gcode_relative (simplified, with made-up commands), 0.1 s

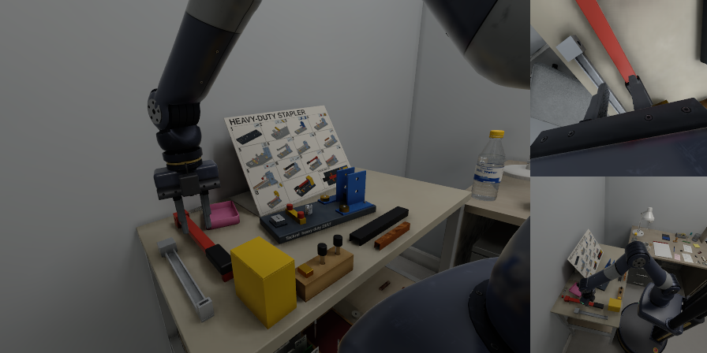R 491 261 84, 0 -1 -100, 3 -100 1, 33. Camera 23 268 318, 90 -31 -31, -35 -93 -8

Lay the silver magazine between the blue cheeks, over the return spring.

G91 G1 X-1.6 Y11.1 Z-7.5 A0.2 B0.1 C3.2 S33.2
